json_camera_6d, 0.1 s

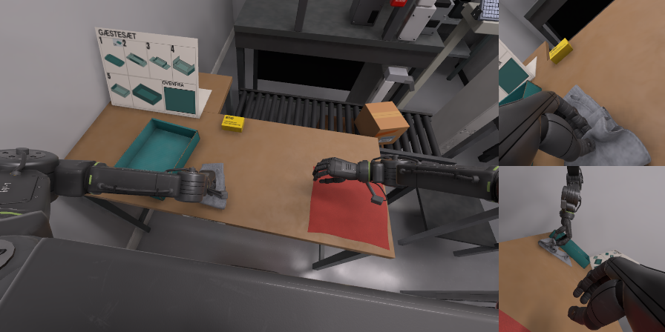R 225 43 664, -45 35 83, -85 -46 -27, 12, tips 12 27 104, 18 51 105, 3 51 105, -11 52 102, -23 54 91. L -126 82 692, 0 62 79, -5 79 -62, 6, tips 12 -28 105, 18 -46 106, 3 -48 105, -11 -42 103, -25 -43 93. Base. Head 8 59. Camera 1473, 0 -52 -86
{"right": {"position": [0.225, 0.043, 0.664], "rotation": [-0.284, 0.820, -0.498, -0.849, -0.457, -0.267], "gripper": 0.012, "thumb": [0.012, 0.027, 0.104], "index": [0.018, 0.051, 0.105], "middle": [0.003, 0.051, 0.105], "ring": [-0.011, 0.052, 0.102], "little": [-0.023, 0.054, 0.091]}, "left": {"position": [-0.126, 0.082, 0.692], "rotation": [0.999, 0.040, -0.025, -0.047, 0.786, -0.617], "gripper": 0.006, "thumb": [0.012, -0.028, 0.105], "index": [0.018, -0.046, 0.106], "middle": [0.003, -0.048, 0.105], "ring": [-0.011, -0.042, 0.103], "little": [-0.025, -0.043, 0.093]}, "base": [0.000, 0.000, 0.000], "head": [0.145, 1.027]}

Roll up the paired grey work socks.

{"right": {"position": [0.225, 0.043, 0.664], "rotation": [-0.284, 0.819, -0.498, -0.848, -0.457, -0.268], "gripper": 0.012, "thumb": [0.012, 0.027, 0.105], "index": [0.018, 0.052, 0.105], "middle": [0.003, 0.051, 0.106], "ring": [-0.011, 0.052, 0.102], "little": [-0.023, 0.054, 0.091]}, "left": {"position": [-0.126, 0.081, 0.688], "rotation": [0.999, 0.037, -0.031, -0.048, 0.817, -0.575], "gripper": 0.045, "thumb": [0.012, -0.008, 0.105], "index": [0.018, -0.068, 0.106], "middle": [0.003, -0.071, 0.105], "ring": [-0.011, -0.069, 0.104], "little": [-0.024, -0.072, 0.092]}, "base": [0.000, 0.000, 0.000], "head": [0.145, 1.027]}
